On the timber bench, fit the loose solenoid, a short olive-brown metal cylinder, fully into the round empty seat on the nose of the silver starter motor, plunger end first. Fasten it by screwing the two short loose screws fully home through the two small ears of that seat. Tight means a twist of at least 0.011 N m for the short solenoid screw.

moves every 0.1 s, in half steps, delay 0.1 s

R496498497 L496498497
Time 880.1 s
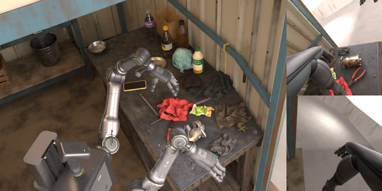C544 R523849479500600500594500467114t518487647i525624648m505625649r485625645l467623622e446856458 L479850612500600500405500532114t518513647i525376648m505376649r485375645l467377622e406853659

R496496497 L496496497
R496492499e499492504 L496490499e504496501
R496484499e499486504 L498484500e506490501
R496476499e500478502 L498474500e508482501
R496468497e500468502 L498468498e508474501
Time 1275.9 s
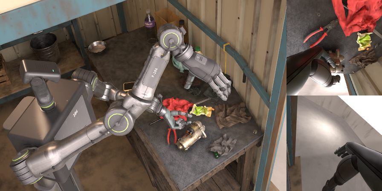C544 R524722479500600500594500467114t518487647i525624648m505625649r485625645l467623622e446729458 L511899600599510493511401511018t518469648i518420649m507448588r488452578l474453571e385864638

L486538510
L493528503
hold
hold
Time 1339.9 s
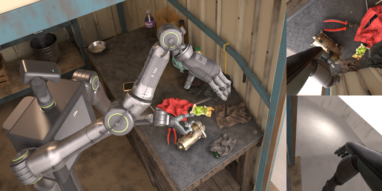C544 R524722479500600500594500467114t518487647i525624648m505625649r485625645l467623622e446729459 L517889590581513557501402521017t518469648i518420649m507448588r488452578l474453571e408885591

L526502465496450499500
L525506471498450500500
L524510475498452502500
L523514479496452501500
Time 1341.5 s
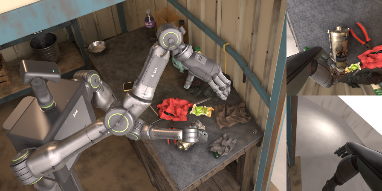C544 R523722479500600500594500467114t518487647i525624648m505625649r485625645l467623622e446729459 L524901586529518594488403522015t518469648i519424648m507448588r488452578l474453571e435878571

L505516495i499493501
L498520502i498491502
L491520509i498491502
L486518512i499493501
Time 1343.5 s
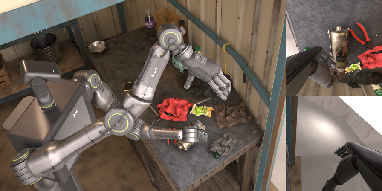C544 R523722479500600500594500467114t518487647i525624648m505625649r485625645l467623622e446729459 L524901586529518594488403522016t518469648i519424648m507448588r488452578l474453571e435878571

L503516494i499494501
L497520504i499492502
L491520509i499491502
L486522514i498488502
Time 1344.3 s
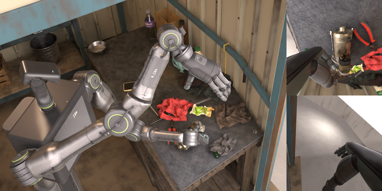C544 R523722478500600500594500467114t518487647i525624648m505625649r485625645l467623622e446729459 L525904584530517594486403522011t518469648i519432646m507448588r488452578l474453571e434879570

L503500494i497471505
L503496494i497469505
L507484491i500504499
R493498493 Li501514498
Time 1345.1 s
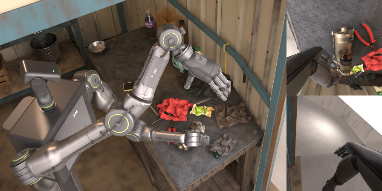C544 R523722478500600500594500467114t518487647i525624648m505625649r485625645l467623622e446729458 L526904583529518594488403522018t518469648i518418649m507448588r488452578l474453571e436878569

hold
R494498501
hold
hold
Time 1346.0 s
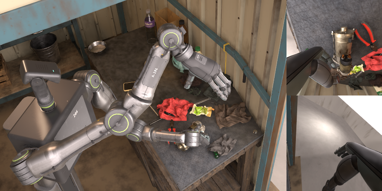C544 R524722479500600500594500467114t518487647i525624648m505625649r485625645l467623622e446729459 L526905584529518594488403522018t518469648i518419649m507448588r488452578l474453571e436878569

hold
L498482498
L498468498
L493458505
L486462512
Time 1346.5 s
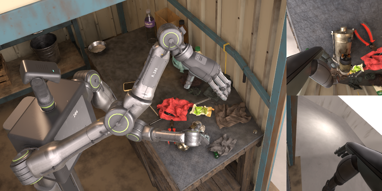C544 R524722479500600500594500467114t518487647i525624648m505625649r485625645l467623622e446729459 L526902583529518594488403522018t518469648i518419649m507448588r488452578l474453571e436878570

L479476519
L479492519
L486508510
L496516499
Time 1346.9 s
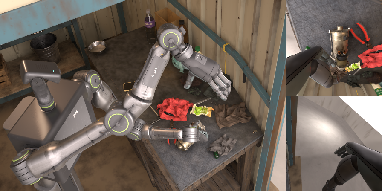C544 R523722479500600500594500467114t518487647i525624648m505625649r485625645l467623622e446729459 L524899586529518594488403522018t518469648i518419649m507448588r488452578l474453571e434878572

L503518490
L508516487
L507516491
L503516496i499495501
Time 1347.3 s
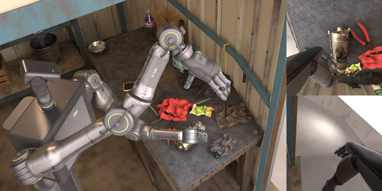C544 R523722479500600500594500467114t518487647i525624648m505625649r485625645l467623622e446729459 L524902585529518594488403522015t518469648i519424648m507448588r488452578l474453571e435878571

L498518502i499492502
L493520507i498489503
L488522512i498486503
L487522516i497482504
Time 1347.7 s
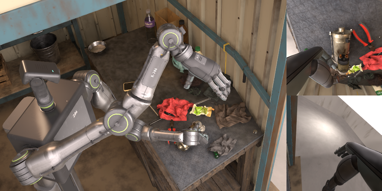C544 R523722478500600500594500467114t518487647i525624648m505625649r485625645l467623622e446729459 L524904585529518594488403522012t518469648i519431646m507448588r488452578l474453571e434879570

L494518511i497479504
L503514505500500500500i497475505
R500500502 L513504496i496472505
L520486491i499490501
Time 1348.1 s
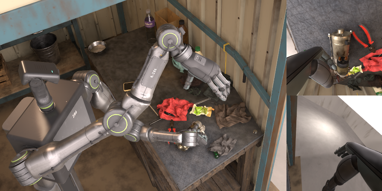C544 R523722478500600500594500467114t518487647i525624648m505625649r485625645l467623622e446729459 L524907585529518594488403522021t518469648i517412650m507448588r488452578l474453571e433879571

R494498497 L515464484i501508499
L504452486i501512498
R489496492 L492452497i501510499
L484460510
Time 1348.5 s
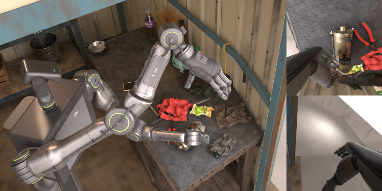C544 R524722479500600500594500467114t518487647i525624648m505625649r485625645l467623622e446729459 L526902584529518594488403522019t518469648i518416649m507448588r488452578l474453571e436878570

L481478519
R495500503 L481494521
L488510512
L496516499
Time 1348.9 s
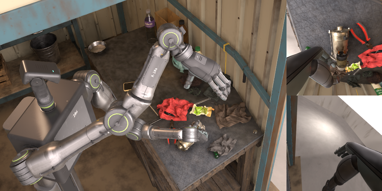C544 R523722479500600500594500467114t518487647i525624648m505625649r485625645l467623622e446729459 L524899586529518594488403522018t518469648i518419650m507448588r488452578l474453571e434879573

R495500493 L503518490
L506516485
L506516489i499496500
L503516494
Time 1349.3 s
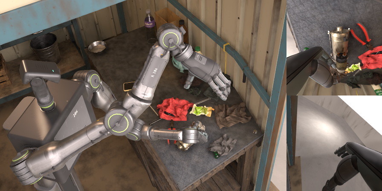C544 R523722478500600500594500467114t518487647i525624648m505625649r485625645l467623622e446729459 L524901585529518594488403522015t518469648i519425648m507448588r488452578l474453571e435878571

L497518504i498492501
L493520509i498489502
L488522512i498486503
L488522514i497483504
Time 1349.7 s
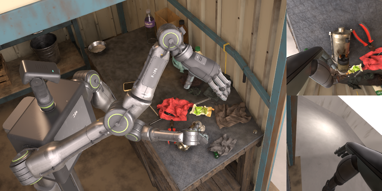C544 R523722478500600500594500467114t518487647i525624648m505625649r485625645l467623622e446729459 L524904585529518594487403522012t518469648i519430646m507448588r488452578l474453571e434879570

L494518511i497480504
L505512505i498487502
L512492488i501503500
L515478478i501507499
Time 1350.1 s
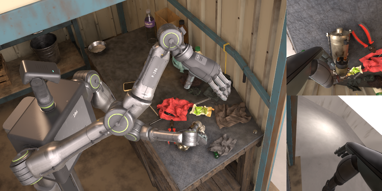C544 R524722479500600500595500467114t518487647i525624648m505625649r485625645l467623622e446729459 L524907586529518594488403522022t518469648i517411650m507448588r488452578l474453571e433879571

L511476479i501507499
R493498493
Li500502500
hold
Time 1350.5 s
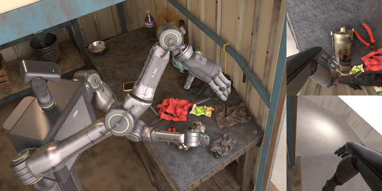C544 R523722478500600500594500467114t518487647i525624648m505625649r485625645l467623622e446729459 L526904583529518594488403522018t518469648i518418649m507448588r488452578l474453571e435878569

hold
R494498499
hold
L496498497
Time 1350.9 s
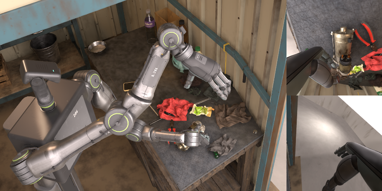C544 R524722479500600500594500467114t518487647i525624648m505625649r485625645l467623622e446729459 L526904584529518594488403522018t518469648i518419649m507448588r488452578l474453571e435878569

hold
hold
hold
L496498497
hold
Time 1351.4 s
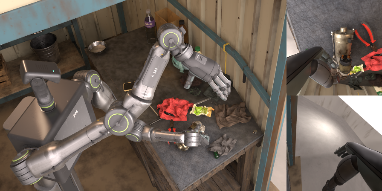C544 R524722479500600500594500467114t518487647i525624648m505625649r485625645l467623622e446729459 L526905583529518594488403522018t518469648i518419649m507448588r488452578l474453571e435878569

hold
hold
L495476493
L494454489
L491432482
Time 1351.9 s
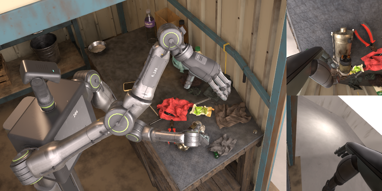C544 R524722479500600500594500467114t518487647i525624648m505625649r485625645l467623622e446729459 L526902583529518594488403522018t518469648i518419649m507448588r488452578l474453571e435878569

L485422481500504500500t500502500i500499500
L470414481502514498500t500506500i500495500
L456406481504524499500t500509500i500492500
L444402483504532499500t500511500i499489500
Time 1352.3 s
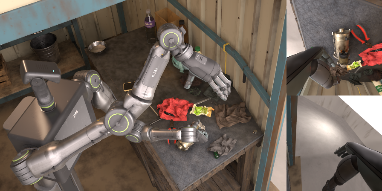C544 R524722479500600500594500467114t518487647i525624648m505625649r485625645l467623622e446729459 L523889579536518592489403523026t518474648i518414649m507448588r488452578l474453571e433879567

L438398484506536499500t500511500i499489500
L435400486506538499500t500511500i500489500
L437404486506538499500t500511500i500489500
L447420488506532499500t500511500i500489500
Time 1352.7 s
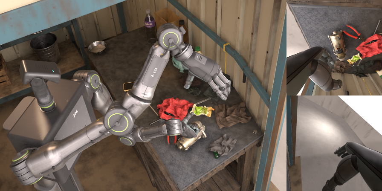C544 R523722479500600500594500467114t518487647i525624648m505625649r485625645l467623622e446729459 L513873576555516582494403524046t518488648i518400650m507448588r488452578l474453571e424882565

L459436492504526499500t500511500i500489500
L474460496t500511500i500489500
L486478498t500508500
hold
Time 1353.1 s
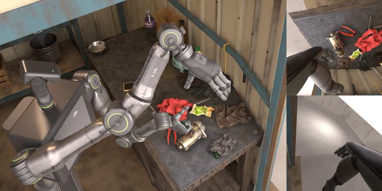C544 R523722479500600500594500467114t518487647i525624648m505625649r485625645l467623622e446728459 L509865575564515575496403523067t518502648i518386650m507448588r488452578l474453571e421883564

hold
hold
hold
hold
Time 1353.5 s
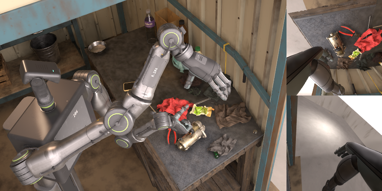C544 R524722479500600500594500467114t518487647i525624648m505625649r485625645l467623622e446729459 L509865575564515575496403522069t518503648i518385650m507448588r488452578l474453571e421883564

hold
hold
hold
hold
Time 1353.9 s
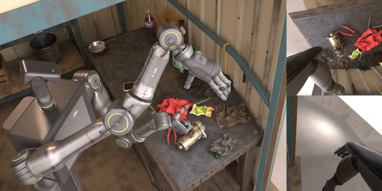C544 R524722479500600500594500467114t518487647i525624648m505625649r485625645l467623622e446729459 L509865575564515576496403522069t518503648i518385650m507448588r488452578l474453571e421883564

hold
hold
hold
hold
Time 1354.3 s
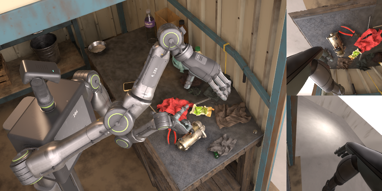C544 R524722479500600500594500467114t518487647i525624648m505625649r485625645l467623622e446729459 L509865575564515576496403522069t518503648i518385650m507448588r488452578l474453571e421883564

done
